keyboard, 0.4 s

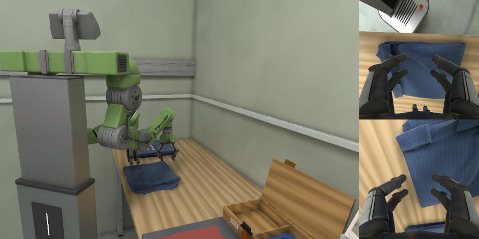R -61 535 1356, 1 100 -5, -99 1 -15, 52, tips 19 -34 147, 18 34 147, -18 34 147, -18 -34 147. L -248 535 1285, 2 100 -4, -35 5 93, 51, tips 18 34 147, 18 -34 147, -18 -33 147, -18 34 147. Base. Camera 650, 0 22 98, 100 -2 0

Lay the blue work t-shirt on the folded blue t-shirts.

R> a9 r1 w24 k1 q16 j1 x1 L> a9 w23 k1 x1
